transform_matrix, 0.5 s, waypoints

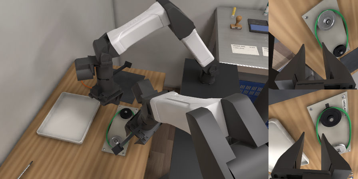R 415 -81 75, 1 17 -98, -90 44 6, 34. L 305 68 75, 28 -22 -93, 86 -38 35, 34. Camera 194 410 707, 19 -66 -73, -97 -24 -3
right matrix: -0.441 -0.897 0.015 0.415 -0.883 0.437 0.172 -0.081 -0.161 0.063 -0.985 0.075; gripper: 0.034
left matrix: 0.436 0.856 0.278 0.305 0.896 -0.384 -0.224 0.068 -0.085 0.346 -0.934 0.075; gripper: 0.034

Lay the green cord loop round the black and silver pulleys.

right matrix: -0.442 -0.897 0.015 0.417 -0.882 0.438 0.171 -0.086 -0.160 0.062 -0.985 0.092
left matrix: 0.433 0.858 0.277 0.298 0.897 -0.380 -0.227 0.073 -0.089 0.347 -0.934 0.089
